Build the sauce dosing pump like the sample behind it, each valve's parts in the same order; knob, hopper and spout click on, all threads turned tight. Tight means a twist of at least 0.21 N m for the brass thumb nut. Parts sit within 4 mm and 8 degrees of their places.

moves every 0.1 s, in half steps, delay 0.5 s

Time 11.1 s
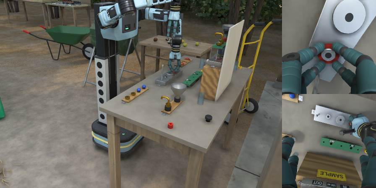C527 R552571614500600500532499595112t519434631i519566631m481566631r481434631e479530593 L564644645500600500401500515011t520512632i519485632m481486632r481513632e565561717

Lt499490496r500487495
Lt499494497i500510496m500510496r500492496
Lt499502499i500502498m500501498r500500499
Lt499507499i500496499m500495499r500506499
Lt499508500i500494500m500494500r500507500
Li500494500r500507500
Li500497500m500497500r500503500
Lr500501500
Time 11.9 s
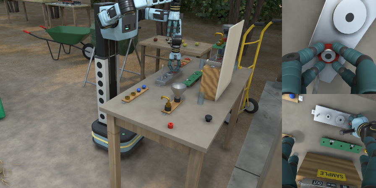C527 R552571614500600500532499595112t519434631i519566631m481566631r481434631e479530593 L564644645500600500401500515011t520512631i519485632m481485632r481513631e565561717

hold
hold
L498496502
L498484502
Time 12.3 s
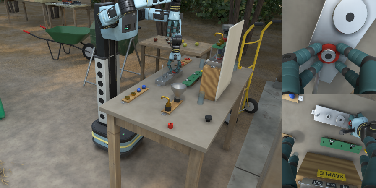C527 R552571614500600500532500595112t519434631i519566631m481566631r481434631e479530593 L564644645500600500401500515023t519520631i519480631m481481631r481520631e565561717

L502470502t500504500i500496500m500496500r500504500
L522456496500494500500
L546452486500490500500i500496500r500504500
L581458475500480500500
L608470471500474500500
L626478488500466500500
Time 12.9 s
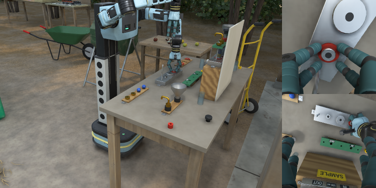C527 R552571614500600500532499595112t519434631i519566631m481566631r481434631e479530593 L564643645500600500401500515024t519520631i519480631m481480631r481520631e565561717

L627482513500464500500
L598484551500464498500
L562486581500470498500
Re502502502 L527488590500476498500e531474581
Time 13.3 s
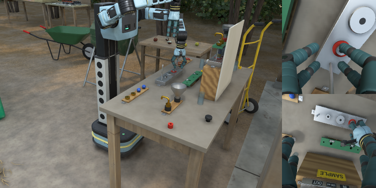C527 R552571614500600500532500595112t519434631i519566631m481566631r481434631e479530593 L574636642500600500400500507032t519524631i519476631m481476631r481524631e564559716

L507490582500482498500
L496494562500488500500
L495496544
L493498526502496500500
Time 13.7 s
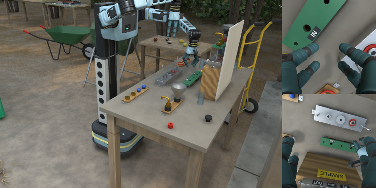C527 R552571613500600501532499595112t519434631i519566631m481566631r481434631e479530593 L594633645499600500401499486033t519524631i519475631m481476631r481525631e563561712

L497498515502498500500
hold
L497498505
hold
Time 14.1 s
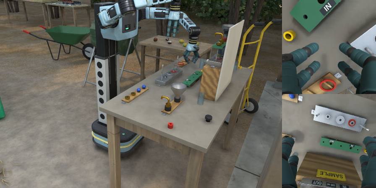C527 R552571614500600500532500595112t519434631i519566631m481566631r481434631e479530593 L596631658500600499403500476033t519524631i519475631m481476631r481525631e568556726

hold
L498498500
B501501500
B505507499
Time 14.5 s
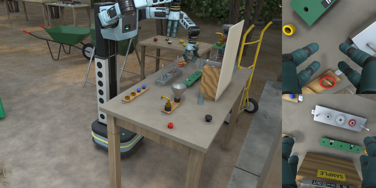C527 R552571614500600500532500595112t519434631i519566631m481566631r481434631e479530593 L596631661500600500403500474033t519524631i519475631m481476631r481525631e568556730

B512518498
B521530496
B528540495
B533546494
B534548493
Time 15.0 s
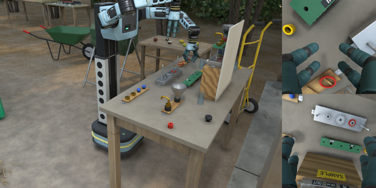C527 R552571614500600500532499595112t519434631i519566631m481566631r481434631e479530593 L596631661500600500403500474033t519524631i519475631m481476631r481525631e568556730

B532546493
B528540495
B522531496
B514519498
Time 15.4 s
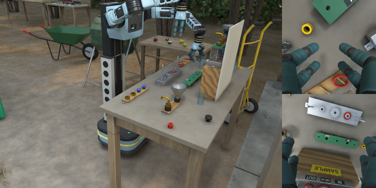C527 R566571619500600501533499594112t519434631i519566631m481566631r481434631e491530599 L611631666500600501403500476033t519524631i519475631m481476631r481525631e581556734

hold
hold
hold
hold
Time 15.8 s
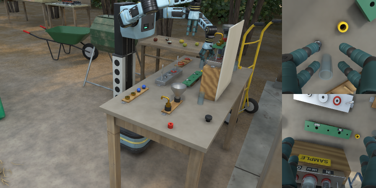C527 R587571627500600500535500594112t519434631i519566631m481566631r481434631e510530607 L632631673500600500403500477033t519524631i519475631m481476631r481525631e603556741

hold
hold
hold
hold
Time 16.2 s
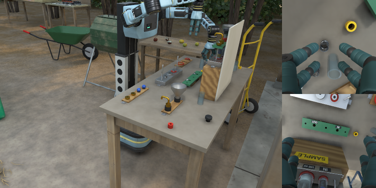C527 R589571627500600500535499594112t519434631i519566631m481566631r481434631e515530608 L634631673500600500403500478033t519524631i519475631m481476631r481525631e609555743

hold
hold
hold
hold
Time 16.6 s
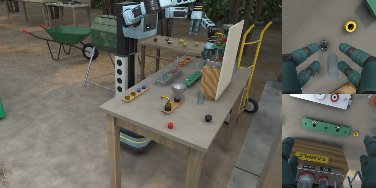C527 R590572628500600500535500594112t519434631i519566631m481566631r481434631e516530609 L635631673500600500403500478033t519524631i519475631m481476631r481525631e609556743

R498512519t500508500i500492500m500492500r500508500 L513498501500494500500
R496528538t500512500i500488500m500488500r500512500 L523496503500488500500
R495548562498498500500t500511500i500489500m500489500r500511500 L525502503500488500500
R494564581500496500500t500511499i500489499m500489499r500511499 L517508503498492498500
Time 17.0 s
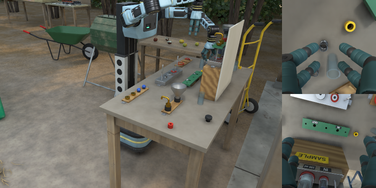C527 R589571627500600500535499594112t519434631i519566631m481566631r481434631e515530609 L634631673500600500403500478033t519524631i519475631m481476631r481525631e609556743

R494580601500494500500t500511500i500489500m500489500r500511500 L506510501
R493590616500494500500t500511500i500489500m500489500r500511500e537522523 L500508502
R493596624500494500500t500505500i500489500m500489500r500511500e546522533 L498504502500500500500
R493598626502492500500t500512499i500482499m500482499r500518499e551526540
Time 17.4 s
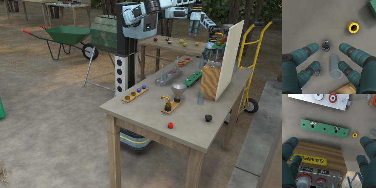C527 R589574631500600500535500594098t519443631i519557632m481557632r481443632e516531609 L637631673500600501404500474033t519524631i519475631m481476631r481525631e609556742

R493598626502492500500t500504500i500497500m500497500r500503500e557534548
R491598626502492500500t500512499i500484498m500484498r500516498e558538555
R491600624502492500500t500499500i500503500m500503500r500497500e558540564
R493598624
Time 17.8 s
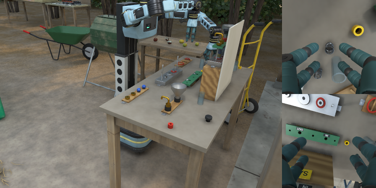C527 R588589649500600499532501595073t519456631i519545631m481545631r481455631e521534611 L639633673500600500404500471033t519524631i519475631m481476631r481525631e609557742

R494592618502494498500
R494586609502494498500
R495572593
R495560575
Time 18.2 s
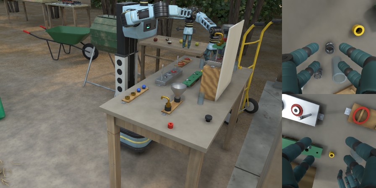C527 R588606671499600499528501596050t519466631i519532631m481532631r481468631e530539619 L639633674500600500404500471033t519524631i519475631m481476631r481525631e609557742

R496544552502498498500 L496498499
R496534531
R497522515
R497514505
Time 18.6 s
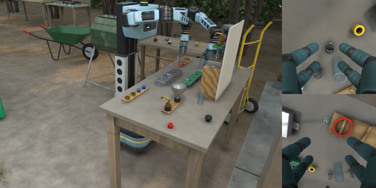C527 R587623691499600499524501597059t519462631i519538631m481538631r481462631e540547633 L639633674500600500404500471033t519524631i519475631m481476631r481525631e609557742

hold
R498502498
hold
hold
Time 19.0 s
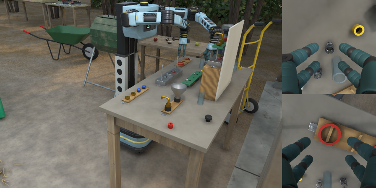C527 R587631700500600499523501597060t519462631i519538631m481538631r481462631e543553641 L639633674500600500404500471033t519524631i519475631m481476631r481525631e609557741

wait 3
R496496499 L496498499
Re500494502
hold
R496500499 L496498499
R496500499
hold
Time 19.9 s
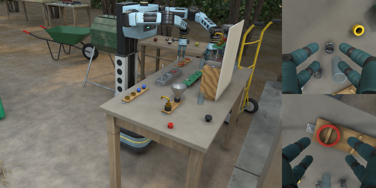C527 R587632701500600500523500597060t519462631i519538631m481538631r481462631e544554642 L639633674500600500404500471033t519524631i519475631m481476631r481525631e609557741

R498502498 L498500498
R498520498 L496518499
R498540498 L496540499
R498560498 L496560501
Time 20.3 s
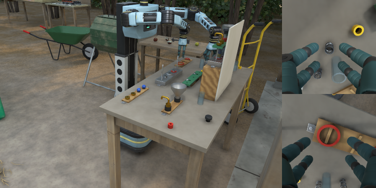C527 R586632701500600500523500597060t519462631i519538631m481538631r481462631e544553642 L639633673500600500404500471033t519524631i519475631m481476631r481525631e609557741

R498568498t500505500i500495500m500495500r500505500 L498566500
R496562499 L498560500
R496546499t500505500i500495500m500495500r500505500 L496546499
R496528499t500505500i500495500m500495500r500505500e498526498 L496528499
R498516498t500505500i500495500m500495500r500505500e497524496 L496514501
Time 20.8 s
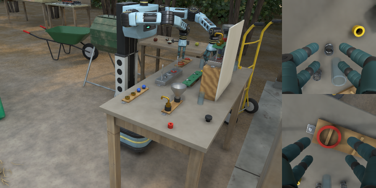C527 R586635700500600500523500597060t519462631i519538631m481538631r481462631e544555642 L639636673500600500404500471033t519524631i519475631m481476631r481525631e609559741

Rt500505500i500495500m500495500r500505500e497516495
Rt500505500i500495500m500495500r500505500
R498500500500500500500t500502500i500495500m500495500r500505500
Rt500499500i500495500m500495500r500505500 Lt500495500i500505500m500505500r500495500
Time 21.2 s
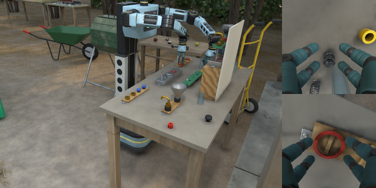C527 R586646700500600500523500597051t519466631i519534631m481534631r481466631e544561644 L639647673500600500404500471033t519524631i519475631m481476631r481525631e608565738

Ri500495500m500495500r500505500
Ri500494500m500494500r500506500 Lt500495500i500505500
Lt500495500i500505500m500505500r500495500
Ri500497500m500494500r500501500 Lt500499500i500502500m500502500r500498500
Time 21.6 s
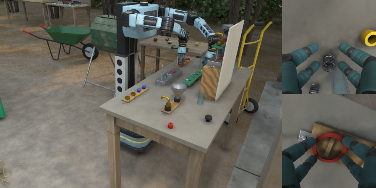C527 R586648700500600500523500597042t519472631i519530631m481530631r481470631e544564643 L639649673500600500404500471033t519524631i519475631m481476631r481525631e607566738

Rt500503499i500494498m500495498r500506498 Lt500496499i500507498m500507498r500493498
Rt500506499i500489497m500490497r500511497 Lt500494497i500511496m500511496r500489496
Rt500509498i500485495m500485495r500516495 Lt500493497i500512495m500513495r500487495
Ri500486496m500486496 Lt500495498i500508497
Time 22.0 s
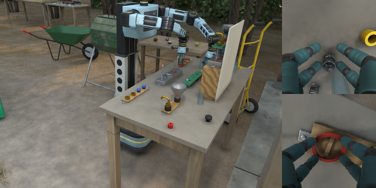C527 R586648700500600500523500597039t519471631i519526631m481526631r481473632e544564644 L639649673500600500404500471024t519520631i519480631m481480631r481520631e607566738

hold
Li500501500
hold
hold
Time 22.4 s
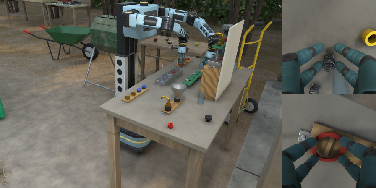C527 R586648700500600500523500597036t519472630i519525631m481524631r481472631e544564644 L639649673500600500404500471012t519515630i519486630m481482631r481518631e607566738

R496486499 L496482499
R493472493 L491466498500502500500
R478468472500504500500 L462454494500512500500
R458476445500508500500 L426452489502524500500t500506503i500490504m500502501r500498501
R436482415500512500500 L394450481502538500500
R421484396500518500500 L379448480500548500500r500497501
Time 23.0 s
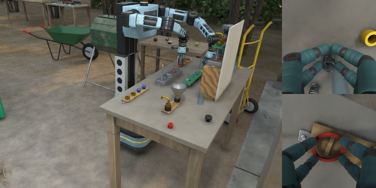C527 R586648700500600500523500597036t519473630i519525631m481524631r481472631e544564644 L639649673500600500404500471000t519510628i519494627m481483630r481518630e607566738

R412486381500522502500e437462384 L386452481500548500500m500504500r500496500
R409486378500526502500e426456391 L403460485500542502500m500504499r500495499
R409486376500528502500 L426470489500528502500m500505499
R413484373498530502500 L445478491500518502500r500495498e496482491
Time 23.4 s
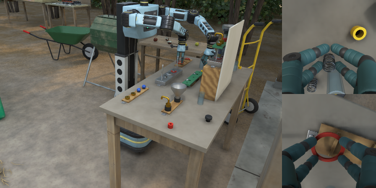C527 R584644696500600500525500597036t519473630i519525631m481524631r481472631e543561638 L634642672500600500403500477003t519511629i519492628m481482631r481518631e608561741

R422484367498530502500 L464486495500510502500m500505498r500494498
R435484364498528502500 L479490496m500506498
R458486368498524502500 Lr500494498
R481488377498520502500e407490454 L496498501m500507498r500493498
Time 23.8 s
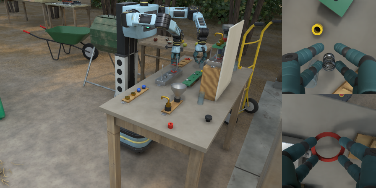C527 R570641677501600500536499593036t519473630i519525631m481524631r481472631e533554618 L615634669501600500400501505015t519516631i519484631m481482632r481518632e609555742

R499490396498514502500e436490475 Lm500507497
R505492417498510502500 Lr500493497
R507500443498506500500 Lm500508497r500492497
R505506464498504500500
